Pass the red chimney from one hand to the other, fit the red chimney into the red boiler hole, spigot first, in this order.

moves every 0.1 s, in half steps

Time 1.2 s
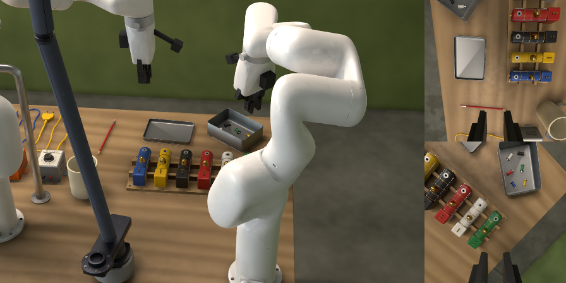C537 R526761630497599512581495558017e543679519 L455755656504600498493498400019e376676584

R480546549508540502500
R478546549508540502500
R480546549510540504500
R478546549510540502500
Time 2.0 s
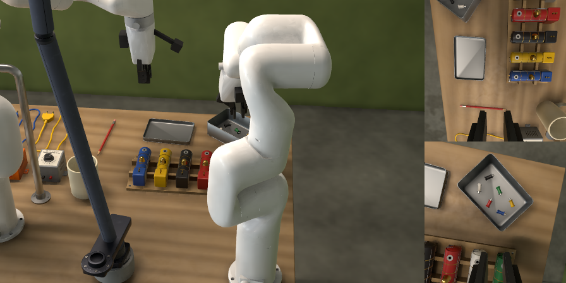C537 R518779649503598521600496508017e529675540 L455755656504600498493498400019e376676584

R480544549510540502500
R480548549508540502500
R480546549508538502500
R480544545508538502500
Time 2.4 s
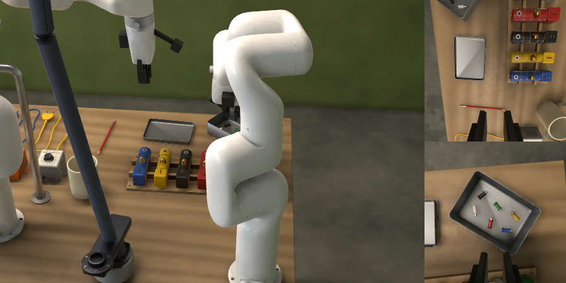C537 R514788659507597525598497481017e522678553 L455755656504600498493498400019e376676584

R482540543508534502500
R484532533508528502500
R491522524506520502500
R493512512
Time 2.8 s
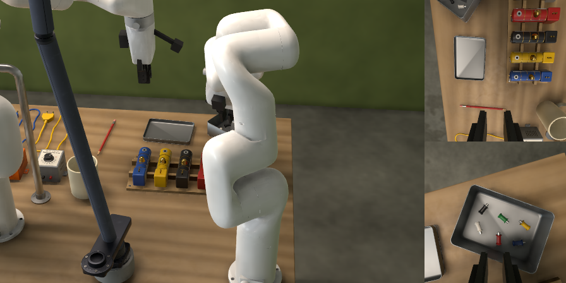C537 R511794665510596527593500464017e517681561 L455755656504600498493498400019e376676584

R498504506502504500500
hold
hold
hold
R504502502502500498500
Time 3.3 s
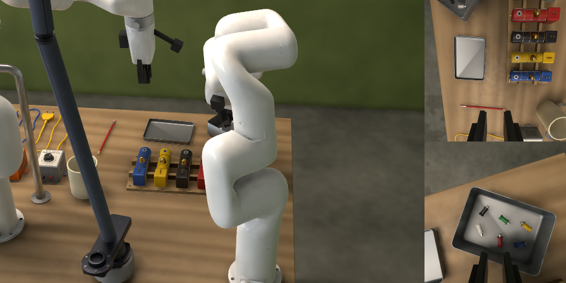C537 R511794665511596527593500463017e516681562 L455755656504600498493498400019e376676584

R508504508506500498500
R517510517512500495500
R523516521518502493500
R521528521518502493500
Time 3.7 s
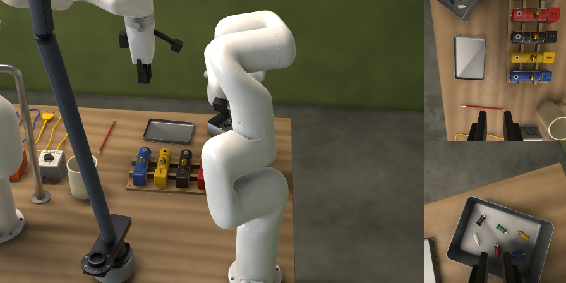C537 R514795668514593534593500462017e515682563 L455755656504600498493498400019e376676584

R515540517514500495500
R510546510508500496500
R504546504
R500536502
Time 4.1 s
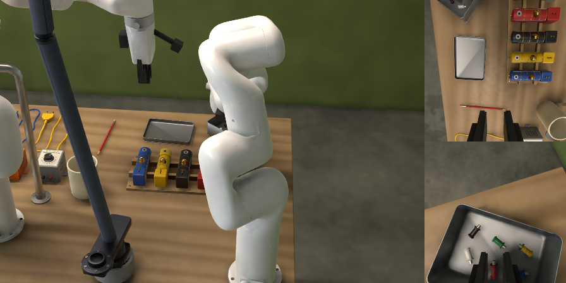C537 R516804670517590540592500462017e510686569 L455755656504600498493498400019e376676584

R498526500
hold
R502506500
hold
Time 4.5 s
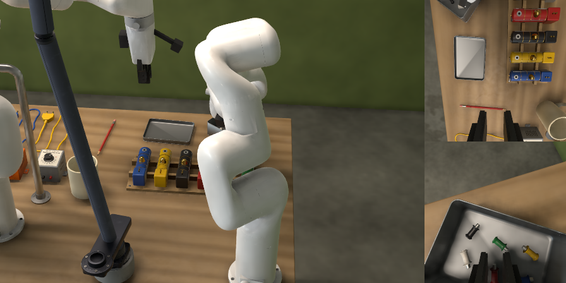C537 R516807670517590540592500462017e509688571 L455755656504600498493498400019e376676584

hold
hold
R498504500
R498508500
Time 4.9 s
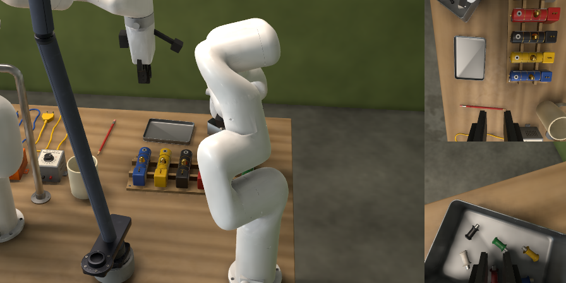C537 R516807670517590540592500462017e509688572 L455755656504600498493498400019e376676584

R498512500
R498512500
R498512500
R500512500
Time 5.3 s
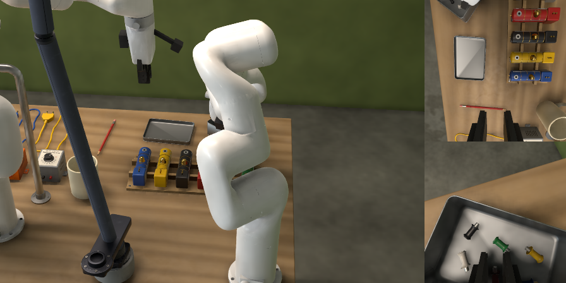C537 R516810670517590540592500462017e508689573 L455755656504600498493498400019e376676584

R500508500
hold
hold
R500500500500500500483
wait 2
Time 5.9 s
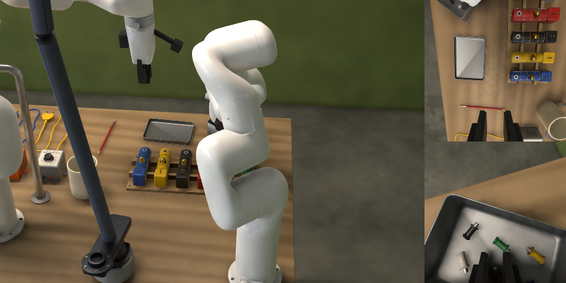C537 R516811670517590540592500462015e507689574 L455755656504600498493498400019e376676584

hold
hold
hold
R500498500
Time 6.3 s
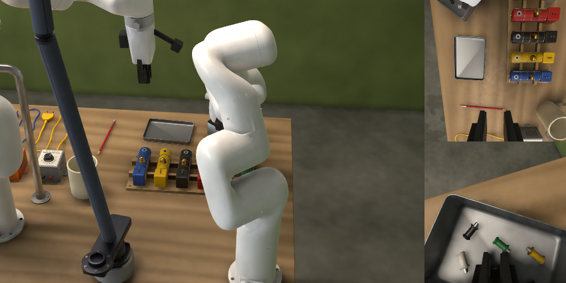C537 R516811670517590540592500462011e507689574 L455755656504600498493498400019e376676584

R500490500 L502500498500500498500
R500478500 L504500498500500496500
R500456500 L506500496500500494500
R500440498 L508500494500500494500
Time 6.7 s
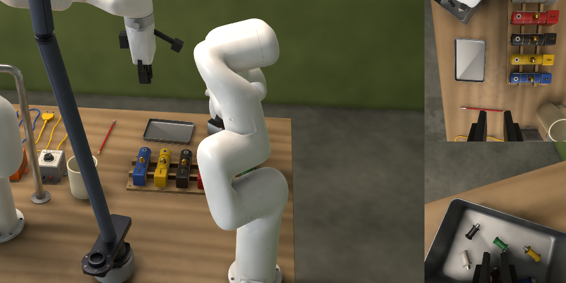C537 R516807670517590540592500462011e509688571 L456755655506600498493499400019e376676583

R494426496498504506500 L512500493498500490500
R491432488491510512500 L516500491499500486500
R489448481487518519500 L519500487499498484500
R483466477483522523500 L519500487499498482500
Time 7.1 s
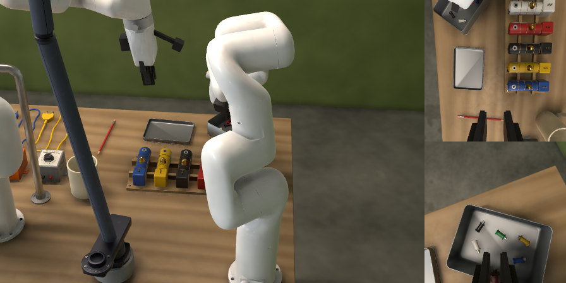C537 R514794668512592536590505456011e516682563 L459755653514599498493498400019e375676582

R481480473483524525500 L523498485499498478500
R477480475483524527500 L523502485499498478500
R479482475483524527500 L523500485501498478500
R481482475481524529500 L523500485501500478500
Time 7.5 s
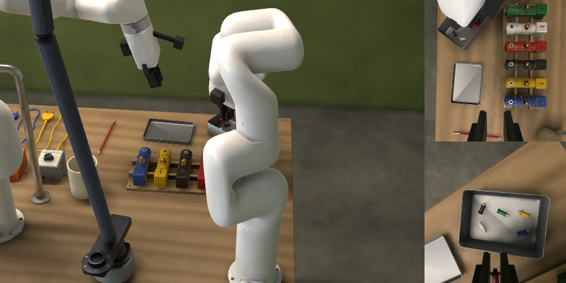C537 R511790663501597524580514441011e519680559 L463755651527596498494499400019e372675579

R479482475481522527500 L523500485499500478500
R481482475483524527500 L523498485499498478500
R479484473483524527500 L523500485499498480500
R481482475483524529500 L525498485499498478500
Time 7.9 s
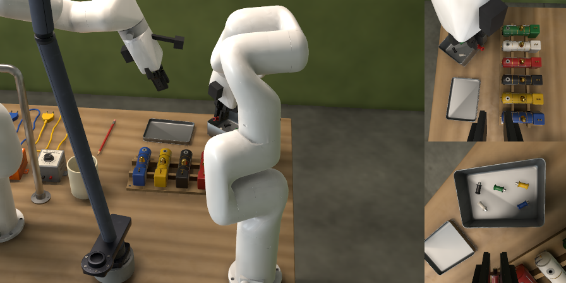C537 R507787658486598513566520427011e521679557 L468754648541591498495500400019e370675576

R479482475483524527500 L523500485499500478500
R479482475483524527500 L523500485499500478500
R479482475483524527500 L523498485501498478500
R481482475481524527500 L525500485499498478500
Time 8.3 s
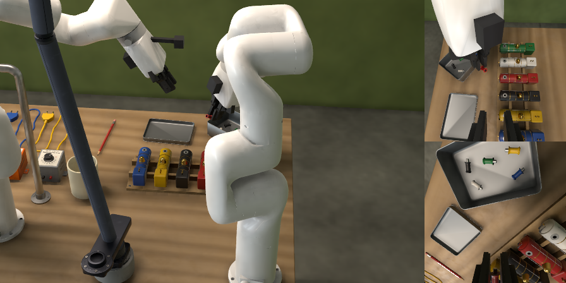C537 R502783653469595506549521416011e523678555 L472754645554584497495500400019e368675574

R481482475481524527500 L525500483499500480500
R481482475483522529500 L525500485499500480500
R481482475483522529500 L525502485499498478500
R481482477483524527500 L527504485499498478500
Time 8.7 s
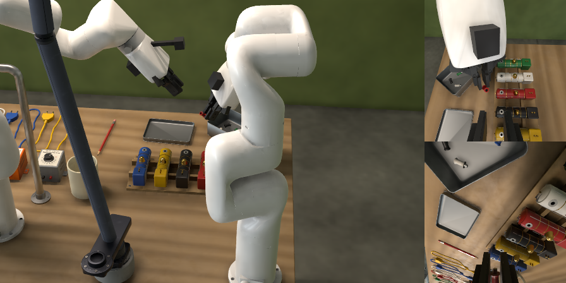C537 R499780648453588501531518407011e524678553 L477754642565576497496500400019e368675574

R479480477483524527500 L529512487499498480500
R481482475483524527500 L531520487501500484500
R483480475483524529500 L526526491
R481482475483524527500 L524526495500500496500
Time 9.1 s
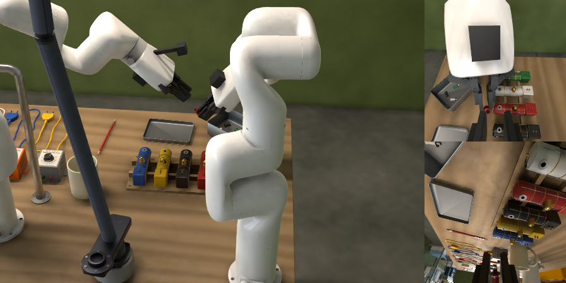C537 R495776644437578500513510401011e526677550 L483758640573569497496500400019e371675577

R481482479483522525500 L520522499
R485484481485518523500 L514518499
R489490485489514518500 L508512500
R494494490493510512500 L506508498
